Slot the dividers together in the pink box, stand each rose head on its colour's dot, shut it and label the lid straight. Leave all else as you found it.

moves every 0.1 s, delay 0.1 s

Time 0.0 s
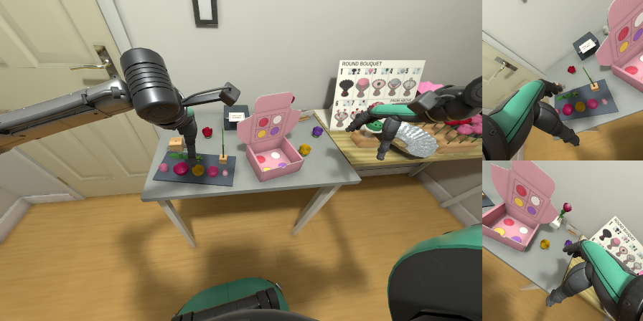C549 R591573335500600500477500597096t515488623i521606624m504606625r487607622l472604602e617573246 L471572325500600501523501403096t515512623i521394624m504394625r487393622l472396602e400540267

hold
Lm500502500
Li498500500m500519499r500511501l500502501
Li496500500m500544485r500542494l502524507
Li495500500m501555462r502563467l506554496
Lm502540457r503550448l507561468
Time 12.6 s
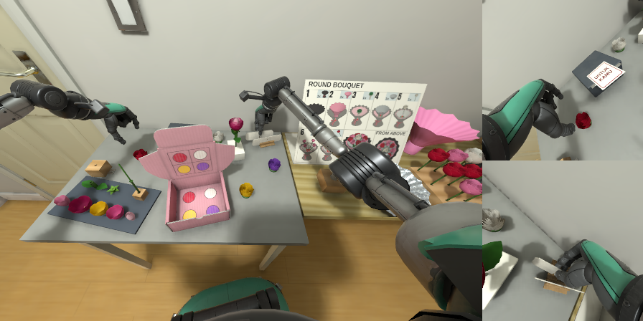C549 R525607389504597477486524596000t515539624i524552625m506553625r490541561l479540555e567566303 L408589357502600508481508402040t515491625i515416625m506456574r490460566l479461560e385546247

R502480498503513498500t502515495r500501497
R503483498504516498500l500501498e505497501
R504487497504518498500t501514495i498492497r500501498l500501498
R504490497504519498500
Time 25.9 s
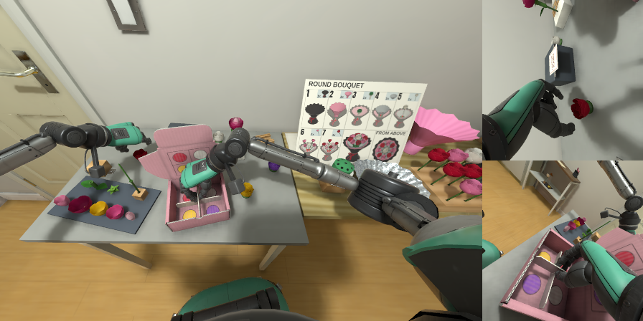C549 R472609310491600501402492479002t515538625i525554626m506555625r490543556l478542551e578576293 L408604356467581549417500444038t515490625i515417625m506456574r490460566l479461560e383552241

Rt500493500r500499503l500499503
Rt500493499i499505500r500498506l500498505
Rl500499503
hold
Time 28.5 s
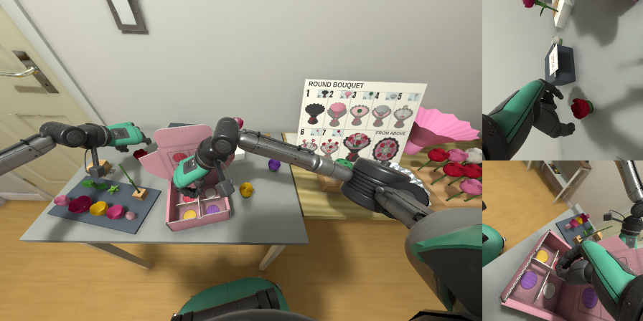C549 R472603309504599513402507480000t515543624i524551626m506552625r490540564l478540558e574572298 L408604356467581549417500444038t515490625i515417625m506456574r490460566l479461560e383552241

R500511500i499497499l500500498
R501514500t501507498i499497499m499496498r500501498l500501498
R501515500
R501517499r500501498l500501498
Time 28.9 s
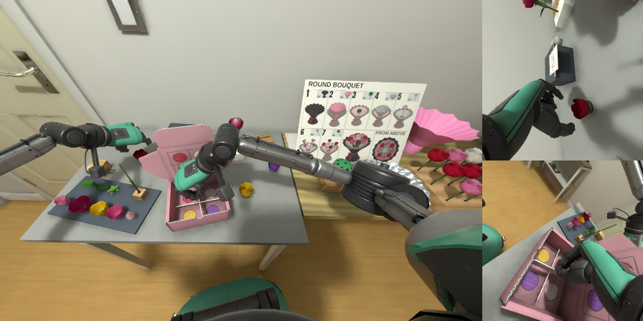C549 R472607310503599514402506480000t514545624i523549625m506552625r490541561l479540555e574574297 L408604356467581549417500444038t515490625i515417625m506456574r490460566l479461560e383553241

R502517499
hold
hold
hold
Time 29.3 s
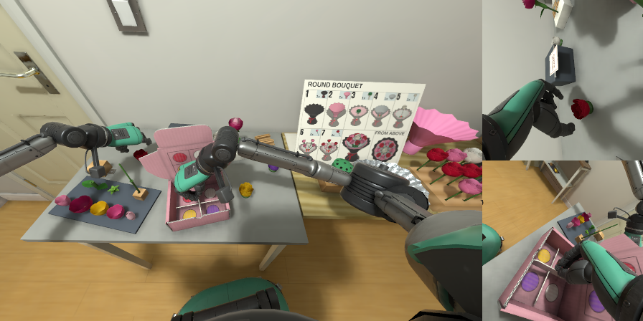C549 R471608310502599514402505480000t513545624i524549625m506553625r490541559l478541553e574574297 L408604357467581549417500444038t515490625i515417625m506456574r490460566l479461560e383553242

R503519500
R503521500t503507498i499497499r499501498l500500499
hold
hold
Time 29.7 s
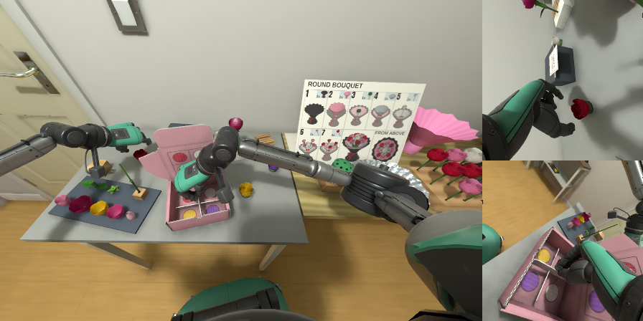C549 R471608310502599515402505480000t513546623i524550625m506553626r490542559l478541553e574574297 L408604357467581549417500444038t515490625i515417625m506456574r490460566l479461560e383553242

Rr500501498l500501499
hold
hold
R502511499 L498507502
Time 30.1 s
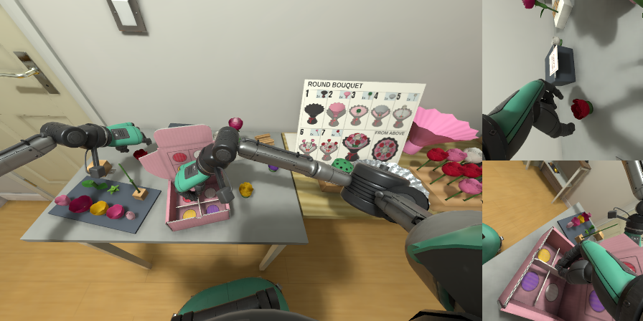C549 R471608310502599515402505480000t512547623i524551626m506554626r490543556l478542552e574574297 L408604357467581549417500444038t515490625i515417625m506456574r490460566l479461560e383553242

R501501499e499495503 L497514503
R500489500499499498500 L497518503
R500476500l501500499 L499516501
R499467499t501504498l501500500 L500513499
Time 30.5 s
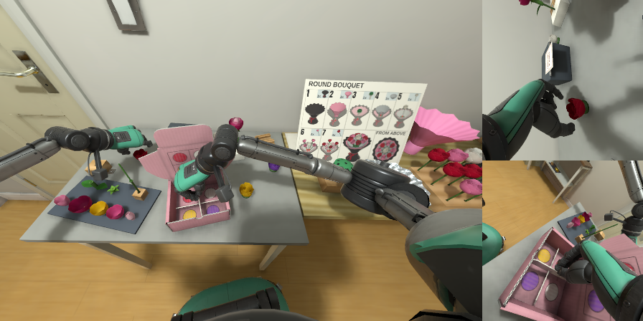C549 R472606309504599514402507479000t515546624i523549625m506553626r490543556l478542551e574572297 L407609357468581548417500444038t515490625i515417625m506456574r490460566l479461560e384554241

R499468499t501505498r500500501 L501510499
R499475500l500499501
R499483500t502507498 L500503500
R500491500r500500499l500500499
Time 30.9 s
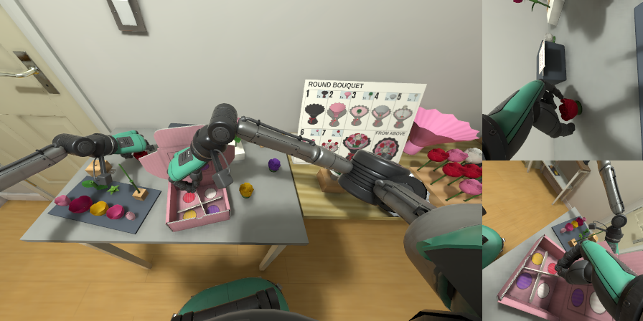C549 R471594309504599514403507479000t514545624i523549625m506553625r490543557l478542552e572568301 L407613357467581549417500444038t515490625i515417625m506456574r490460566l479461560e385556242

hold
Rt502503499i499498499m500497499
R500500500t502502499i500499499r500499502l501499502
Rt501501499i500499500m500498499r500499503l501499503
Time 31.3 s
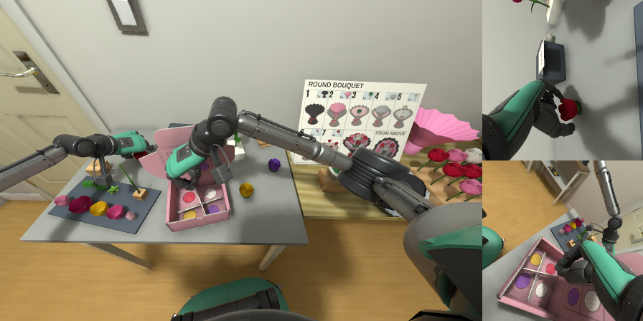C549 R471592309504599514403507479000t514545624i524550625m506553626r490542556l478541551e572567301 L407613357467581549417500444038t515490625i515417625m506456574r490460566l479461560e385556242

Rt501502499r500499504l501499503
hold
R500501500l500500501
Rt501502499l500500501
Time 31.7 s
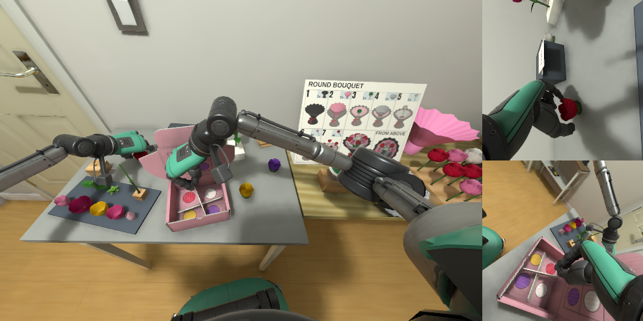C549 R471592309504599514403507479000t514545624i524550626m506553626r490541560l479540554e571567301 L407613357467581549417500444038t515490625i515417625m506456574r490460566l479461560e385556242

hold
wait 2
Rt501501500i500501500m500499500r500500501
Rt501496500i501505500m500503500r500500502l500500502
Rt501490501i501507500m500507500r500499505
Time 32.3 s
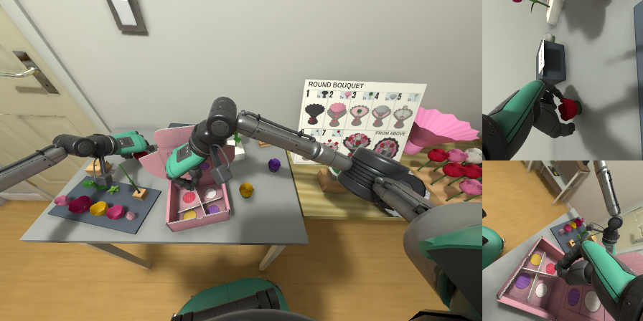C549 R471592309504599514403507479000t514544623i524550626m506553626r490541561l478540555e571567301 L407613357467581549417500444038t515490625i515417625m506456574r490460566l479461560e385556242

Rt501489500i502511501m500508500
Ri500507500r500499503l500500502
Rt500496500i499504500
Rt500499501m501500500
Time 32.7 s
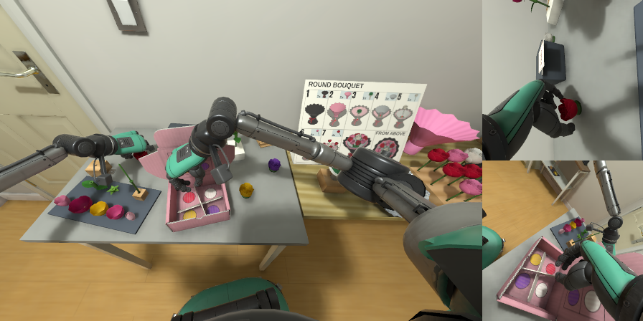C549 R471592309504599514403507479012t515533624i525560626m506561626r490540566l478540558e571567301 L407613357467581549417500444038t515490625i515417625m506456574r490460566l479461560e385556242

Ri499500500
R502502498499499500500l501499501
R504507495497495500500
R506512492495491501500
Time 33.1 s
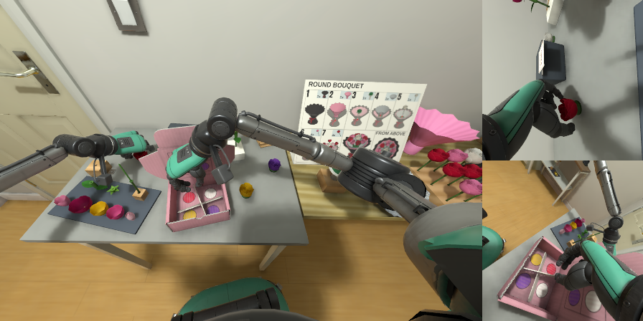C549 R472593309504599513403507478013t515533625i524560626m507561626r490540566l479540559e572568301 L407614357467581549417500444038t515490625i515417625m506456574r490460566l479461560e385556242

R508517490494488501500
R509518489494487501500
R509519488494486501500
R507518490494489501500
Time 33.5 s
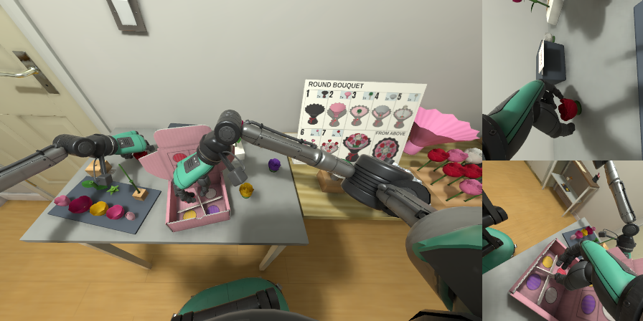C549 R475600304501600505408503461013t515533625i524560626m507561626r490540566l479539559e574570298 L407614357467581549417500444038t515490625i515417625m506456574r490460566l479461560e385556242

R505518493496492501500
R503516496498495501500
R502516498499498500500
R500516500
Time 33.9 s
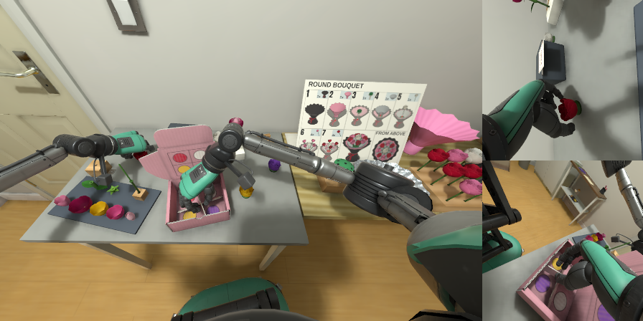C549 R477608302500600500413500451013t515533625i524560626m507561626r490540566l479539559e576574296 L407614357467581549417500444038t515490625i515417625m506456574r490460566l479461560e385556242

R499516500
R499515500
R499512502
R498507503
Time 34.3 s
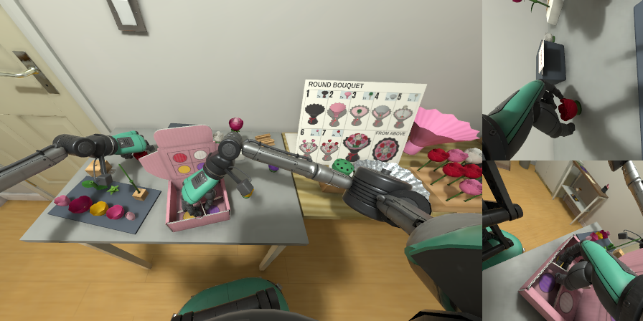C549 R476614302500600500412500452013t515533625i524560626m507561626r490540566l479539559e576576294 L407614357467581549417500444038t515490625i515417625m506456574r490460566l479461560e385556242

R497501505
R497498506
R497496506
R497496505
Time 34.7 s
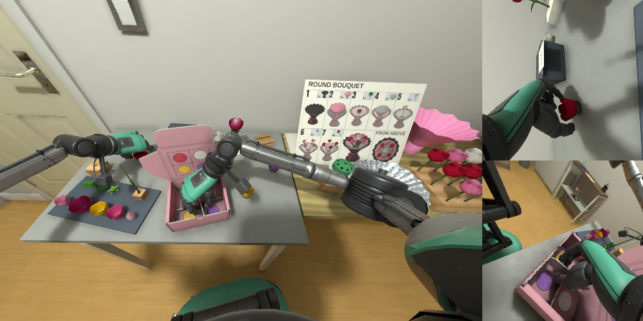C549 R475614304500600500412500452013t515533625i524560626m507561626r490540566l479539559e574576295 L407614357467581549417500444038t515490625i515417625m506456574r490460566l479461560e385556242

R497497505
R497497506
R497498506
R498499505
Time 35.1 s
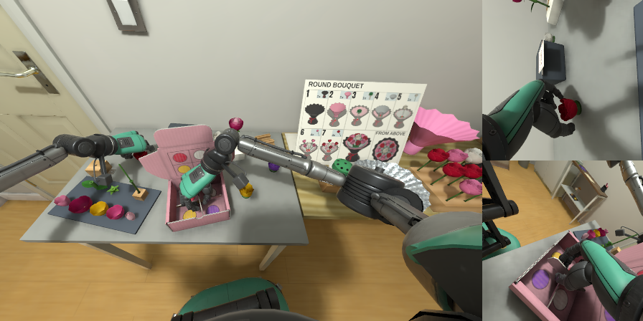C549 R474613306500600500412500452013t515533625i524560626m507561626r490540566l479539559e573575296 L407614357467581549417500444038t515490625i515417625m506456574r490460566l479461560e385556242

hold
R500499500
hold
hold
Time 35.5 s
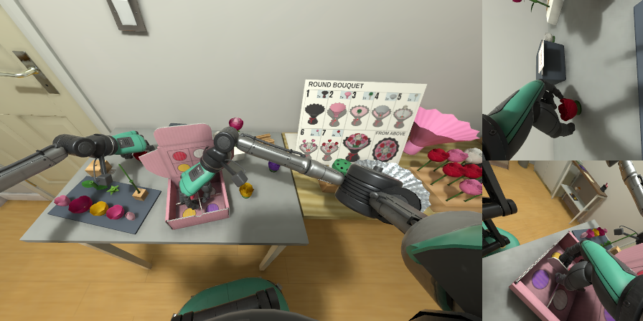C549 R474613307500600500412500452013t515533625i524560626m507561626r490540566l479539559e572575296 L407614357467581549417500444038t515490625i515417625m506456574r490460566l479461560e385556242

hold
R500498501499503501500
R499496502497506502500
R499495503496508503500
R498494504496509503500
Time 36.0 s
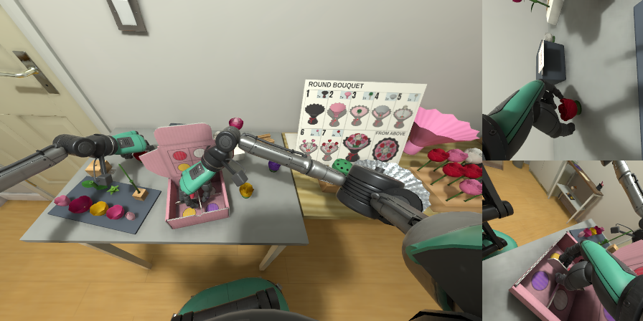C549 R473612307498600497410497456013t515533625i524560626m507561626r490540566l479539559e572575296 L407614357467581549417500444038t515490625i515417625m506456574r490460566l479461560e385556242

R499494504496508503500
R499496502497506502500
hold
hold
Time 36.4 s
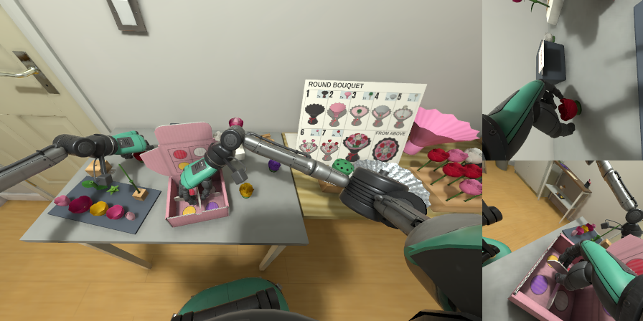C549 R473610308494600493406492466013t515533625i524560626m507561626r490540566l479539559e574576295 L407614357467581549417500444038t515490625i515417625m506456574r490460566l479461560e385556242

hold
Rt500506500i500494500m500494500
hold
Rt500506500i500494500m500494500
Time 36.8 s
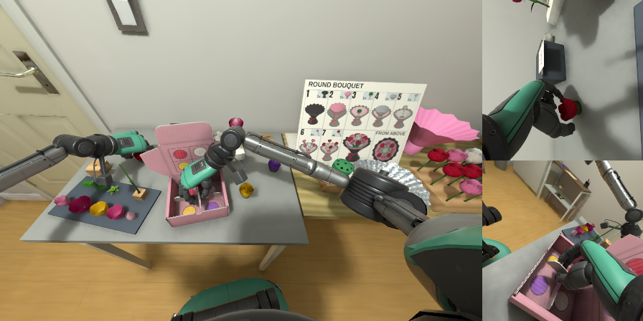C549 R473610308494600493406492466005t515537625i524556626m507556626r490540566l479539559e574576295 L407614357467581549417500444038t515490625i515417625m506456574r490460566l479461560e385556242

Rt500506500i500494500m500494500
Rt501506498i499496499m499497499
Rt502514494i498493496m499494496r500501498l500500498
Rt502521491i497490495m499491494r500500497
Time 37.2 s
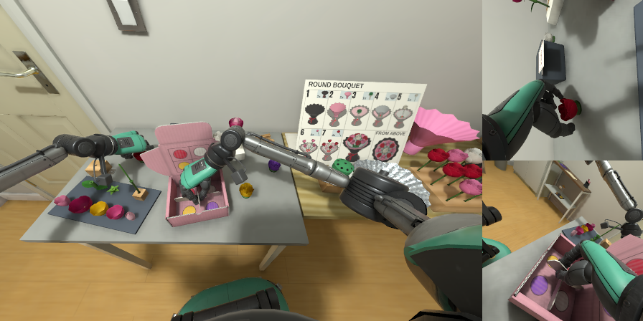C549 R473610308494600493406492466000t515539625i524552626m506553626r490540566l479539559e574576295 L407614357467581549417500444038t515490625i515417625m506456574r490460566l479461560e385556242

Rt503521491i498491495l501500497
Rt503521491i498489495m499490495r500500497
Rr500500497l501501498
Rr500500497l500500498
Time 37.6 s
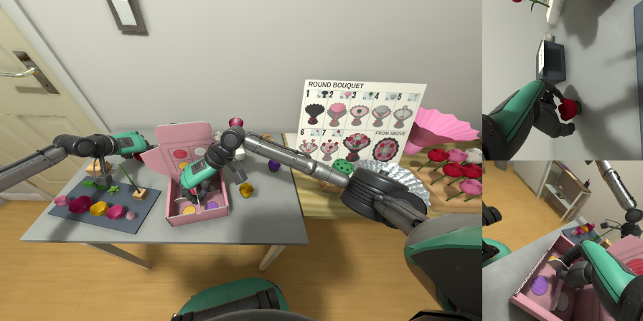C549 R473610308494600493406492466000t515541624i524552625m507553625r490540562l479539556e574576295 L407614357467581549417500444038t515490625i515417625m506456574r490460566l479461560e385556242

hold
R500499499500502500500r500500497l500500498
R500499498500504500500
R500500497500506500500
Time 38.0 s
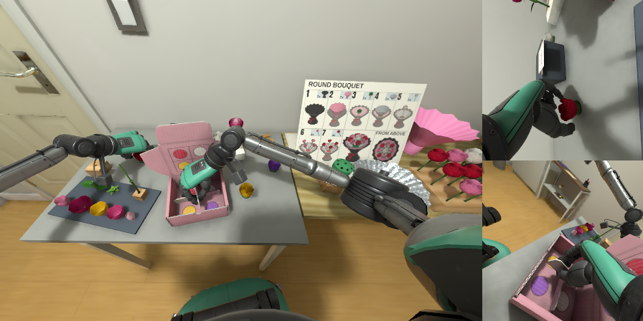C549 R473610308494600493405492468000t515541624i525552625m506553625r491540559l479540553e575576294 L407614357467581549417500444038t515490625i515417625m506456574r490460566l479461560e385556242

R499500496501507500500t503520492r499501498l500501498
R499501497502506501500
R500503497502503501500
R501504498504500501500r500502499l500501499
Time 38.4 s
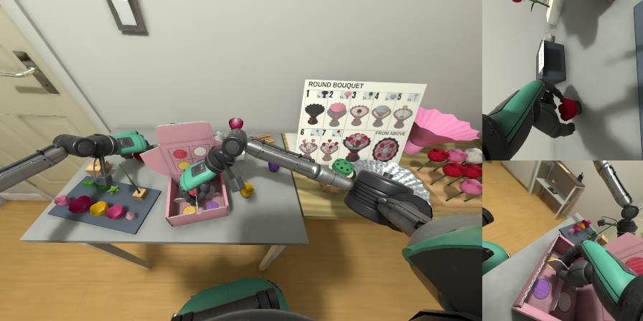C549 R472611307493600496403492476000t515541624i525552625m506553625r490541557l478541551e577577293 L407614357467581549417500444038t515490625i515417625m506456574r490460566l479461560e385556242

R501503498506499501500
R501503498510500503500
R501503498513500504500
R501502498513500504500
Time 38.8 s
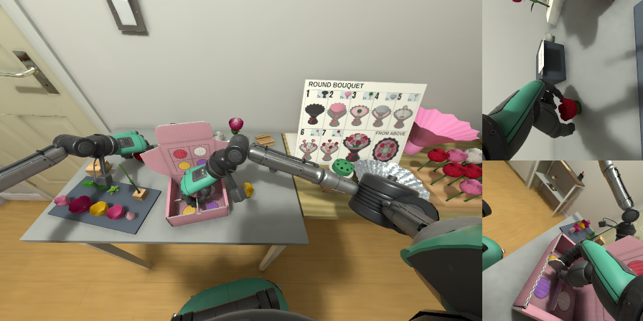C549 R472612307490599508404492474000t515541624i525552625m506553625r490542556l478542551e580578291 L407614357467581549417500444038t515490625i515417625m506456574r490460566l479461560e385556242

R500501498510500503500e508498498
R500500499506500501500
hold
hold
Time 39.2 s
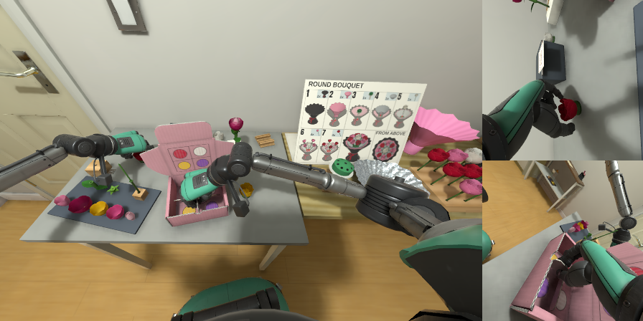C549 R472612307487598518404492473000t515541624i525552625m506553625r490542556l478542551e582577291 L407613357467581549417500444038t515490625i515417625m506456574r490460566l479461560e385556242

R500500500
hold
R500500501497501500500
R501500502493502498500
R501502502493502498500
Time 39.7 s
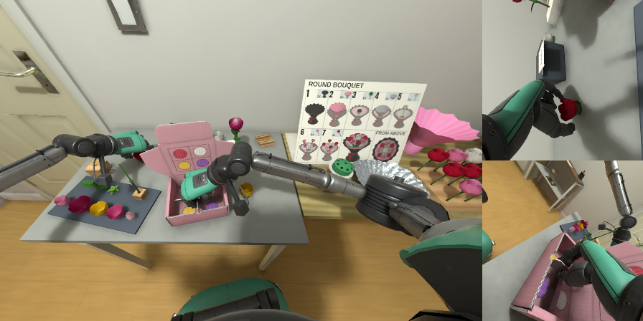C549 R473612307488598514404492475000t515541624i525552625m506553625r490542556l478542551e582577291 L407613357467581549417500444038t515490625i515417625m506456574r490460566l479461560e385556242

R501503501495501499500
R500504500
R500504500
R500504500
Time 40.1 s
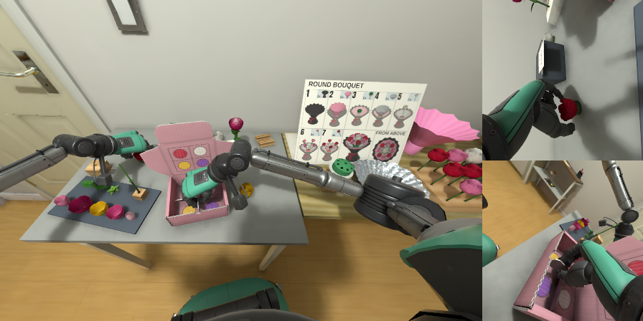C549 R473613307489599510403492476000t515541624i525552625m506553625r490542556l478542551e581577291 L407613357467581549417500444038t515490625i515417625m506456574r490460566l479461560e385556242

R500504501501500500500t504523490i496487495m499489495r500501500
R500504502503500500500t504526488i495486494m499488494
R500504503505500501500t504527487i495485493
R500503503505500501500
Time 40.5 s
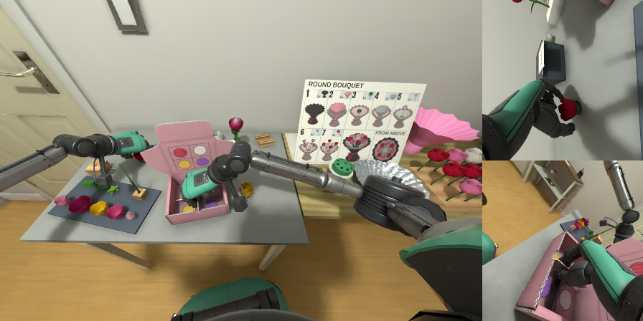C549 R472614308488598514403492475000t515541624i522553626m508552625r490543556l478542551e582578291 L407613357467581549417500444038t515490625i515417625m506456574r490460566l479461560e385556242

R500502502504500501500
hold
R500501501501500500500
hold
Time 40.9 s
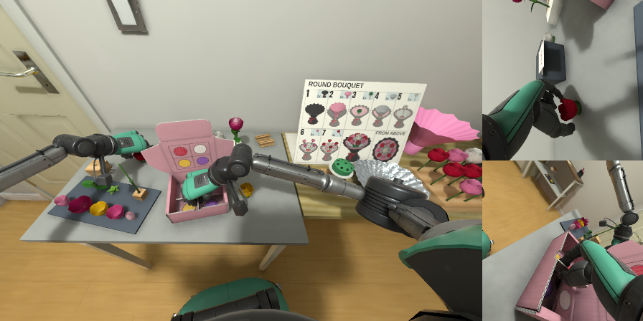C549 R472615309487598517403492475000t515541624i522552625m508552625r490543556l478542551e582578290 L407613357467581549417500444038t515490625i515417625m506456574r490460566l479461560e385556242

hold
L500489500t500499500i500502500
L500476500
L500464500500499499500t500489499i500512499m500500498r500500499l500500499e494485498
L501459498498498498500t500499500i500502500m500501500r499500500l499500500e494483498
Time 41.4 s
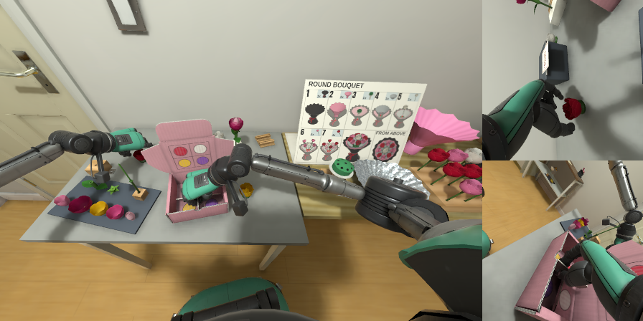C549 R472615309488598518403492475000t515541624i522552625m508552625r490543556l478542551e582578290 L407607357467581549417500444036t515489625i515419625m506456574r490460566l479461560e384553241

L503457492496493495500t500494500i500507500m500501500l499500500e493482494
L507458484494488491500t500502500i500496500m500500501l500500501
L511460475494485490500l501500500
Ri498486493m497487493 L515460468494484490500r501500500
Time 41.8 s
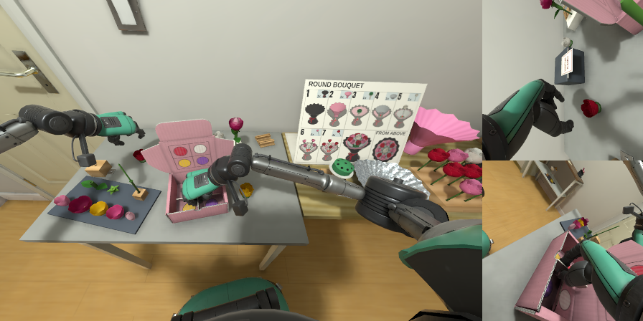C549 R472615309488598518403492475000t515541624i522552625m508552625r490543556l478542551e582578290 L409592353469585542422503437028t515484624i515425625m506457574r490460566l478461560e381547239

L517462464494483490500
L518466463494483489500
L519470462495483490500
L521475462495484490500
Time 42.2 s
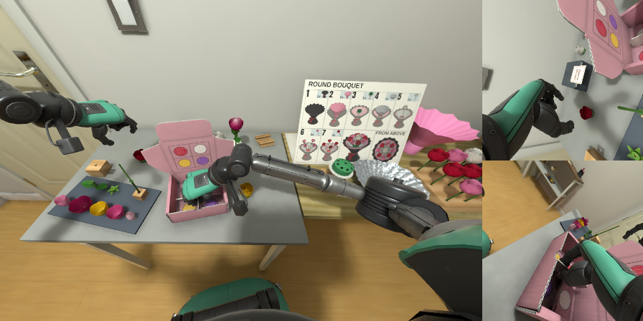C549 R472615309488598518403492475000t515541624i521553625m509552625r490543556l478542551e582578290 L417576337475593528442509419032t515486624i515421625m506457574r490460566l479461559e377541229

L524481462494484490500
Rt503526488i499486494 L527487462493484490500
L530495462493483490500
L533503464493483490500
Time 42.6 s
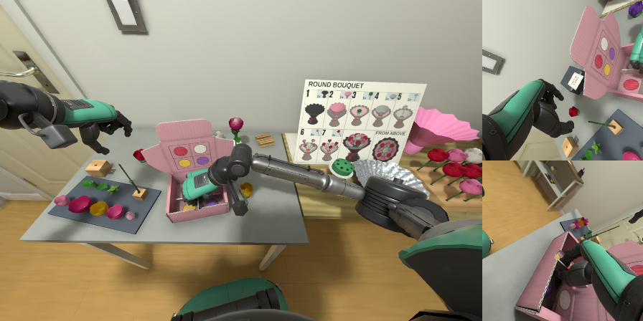C549 R472615309488598518403492475000t515541624i522552625m509552625r490543556l478542551e582578290 L426569323482597517460509409032t515486624i515421625m506457574r491460566l479461559e376539224

Ri497487495 L535514468493484490500e501500504
L535524475494484490500
L533535484495484490500
R500501499t501524489i496490495 L529543492495483491500
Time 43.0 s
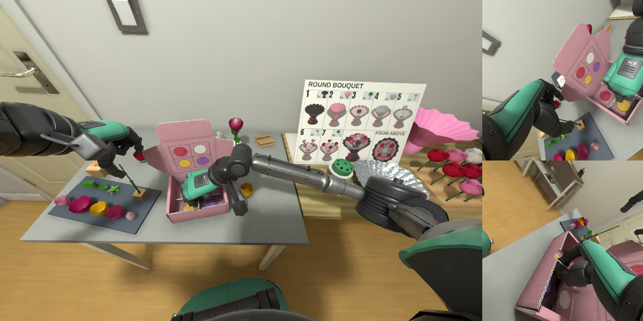C549 R472615309488598518403492475000t516541624i526552626m509552625r490543556l478542551e582578290 L440574310493600507484505402032t515486624i515421625m506457574r491460566l479461559e376539225

Rt502526488 L523543499496483491500
Rt502527487i495489495m496487493 L516539502497483491500
Ri496488495 L509530503497485492500
L504521502498487493500
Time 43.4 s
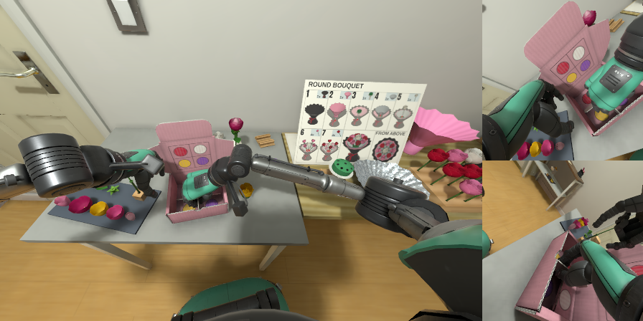C549 R472615309488598518403492475000t516541624i524553625m509552625r490543556l478542551e582578290 L450593308507600500510500401032t515486624i515420625m506457574r491460566l479461559e380549233

L502512501499490494500
Rt502524489i496489495 L501507500500493496500
Rt503527488i496488495 L500502500
Rt503527487 L500500500500499500500
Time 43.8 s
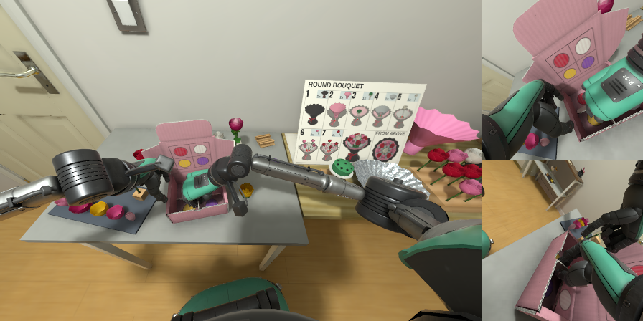C549 R472615309488598518403492475000t516541624i524552625m509552625r490543556l478542551e582578290 L451598309515599500523497403032t515486624i515420625m506457574r491460566l479461559e380552234

Rt502524489i497489495m496488493
Rt502525488i496488495m496487493
Rt503526487i496488494
Ri496487494m502489494
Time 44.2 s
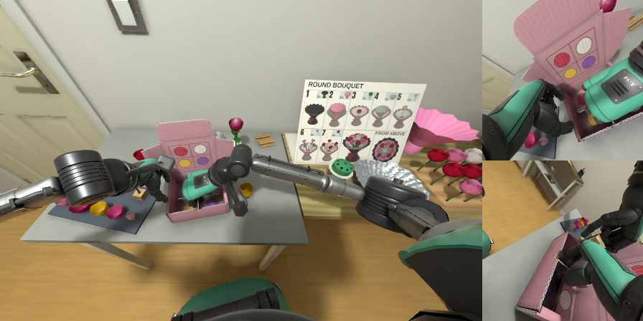C549 R472615309488598518403492475000t513541624i524552626m503552625r490543556l478542551e582578290 L451598309514599500523497403032t515486624i515420625m506457574r491460566l479461559e380552234

Rt507527487m503490495
hold
Rt505526488i497486494m500488494 L500500500
hold
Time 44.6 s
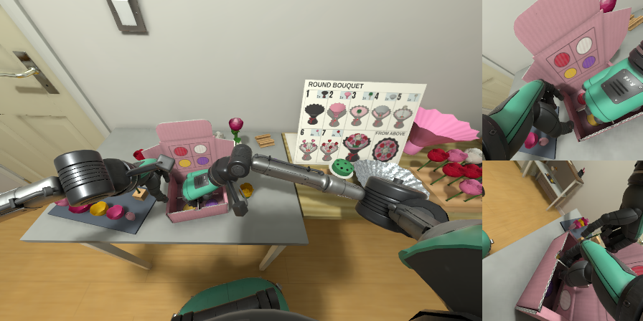C549 R472615309488598518403492475000t514542624i524553625m505553625r490543556l478542551e582578290 L451598309514599500523497403032t515486624i515420625m506457574r491460566l479461559e380552234

Rt505524489i497487494m500489494
Rt504520492i496490496m499490495
Rt504524489i495489495m498488494 L500500500t500495500i500504500
Rt505527487i495487494m498487493 L500502500t500489500i500509500
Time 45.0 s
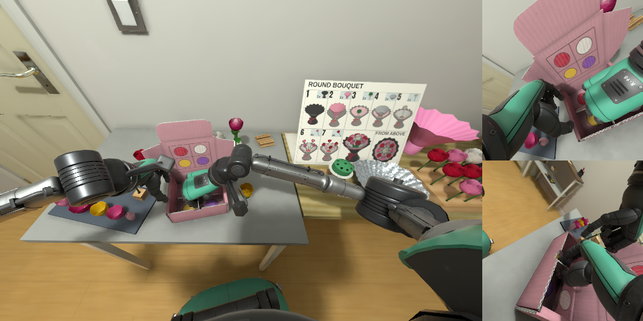C549 R472615309488598518403492475000t515541624i525552625m508553625r490543556l478542551e582578290 L451598309514599500523497403032t515486624i515421625m506457574r491460566l479461559e380552234

Rt504525488i496487494 L500504500t500488500i500511500
Rt504519493i497490496m497491496 L500505500t500489500i500511500
Ri497491496m496490495 L500504501500501500500t500499500i500502500
Rt504520492i497490496 L500504501t501487497i502513497m500500498r500500498l500500499
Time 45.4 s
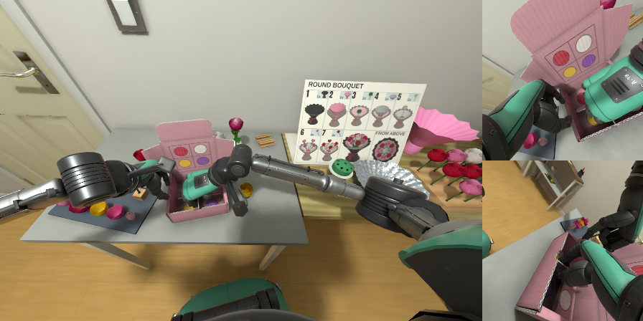C549 R472615309488598518403492475000t515541624i524552625m508552625r490543556l478542551e582578290 L451599309514599500523497403015t515474624i515432625m506457574r491460566l479461559e380552234

Rt504523490i497488495 L500504500t500499500i500502500m500499500r499500500l500500501
Rt505526488i496487494m500489494 L500504500t499499501i499501501m500500501l500500501
Rt505527487i496486493m500488493 L500504500t500497499i500502499m500500501l501500500
L500504501t502479493i503520493m500500497r500500497l500500498
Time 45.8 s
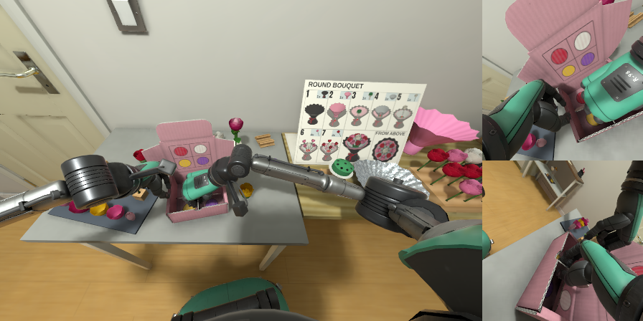C549 R472615309488598518403492475000t514541624i523553625m506553625r490543556l478542551e582578290 L451601309514599500522497403009t515470624i516436625m506456574r490460566l479461560e381553233

Rt505521491i498488495m499490495 L500504500t500499500i499500500m500500499r501500500l500500499
Rt505518492i498490496m500491496 L500505500500501500500t500495499i500503500m500500499r500500499l500500499e500498501
Rt505520492i497489496 L500505500t499511503i498491503m500500502r500500502l500500501
L500506500i498492502
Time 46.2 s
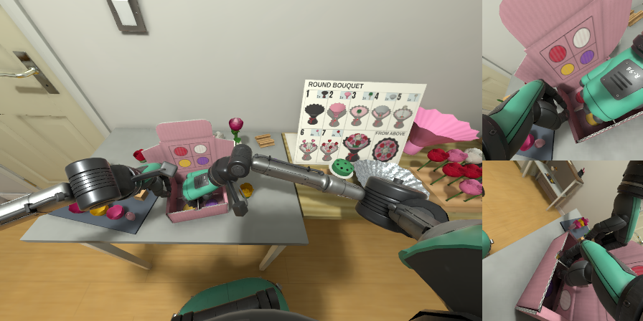C549 R472615309488598518403492475000t515541624i525553625m506553625r490543556l478542551e582578290 L451603309514599500521497402000t516461622i517444623m506456573r490460565l479461558e380552234

Rt504519492 L500509500t499510502i498490503
Ri497490495 L499512499t499510502i498490503
L499513499t499510502i498489503
Lt499510503i498487504
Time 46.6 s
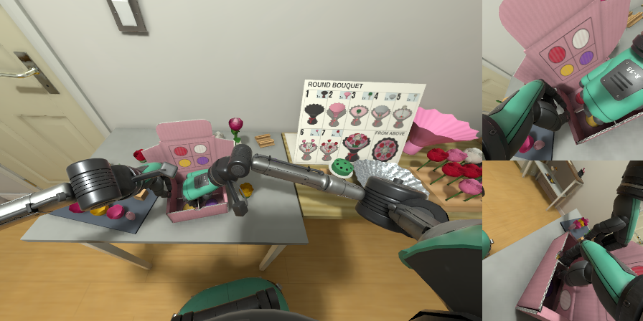C549 R472615309488598518403492475000t515541624i525552625m507553625r490543556l478542551e582578291 L451603310514599502521498402000t516465623i516443623m506456574r490460566l478461559e380553234

Lt499511503i498486504
Lt498512503i497484504
Rt504521491i496488495m498489494 L499514498t498513503i497483503
Rt502513495i498493497m499493496 Lt498514503i497481503
Rt500502500i500499500m500499500 L498516498t498515503i497480503
